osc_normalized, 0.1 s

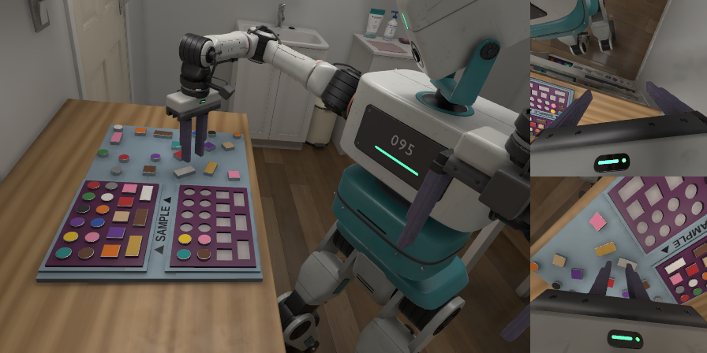R 360 -402 66, 1 1 -100, 95 31 1, 34. L 320 220 264, 0 0 -100, 0 100 0, 128. Base. Camera 690 287 562, -53 -62 -58, -82 55 15

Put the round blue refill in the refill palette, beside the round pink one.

[-0.068, -0.125, -0.004, 0.000, 0.000, 0.000, 0.47, 0.000, 0.000, 0.000, 0.000, 0.000, 0.000, -1.00, 0.000, 0.000, 0.000]
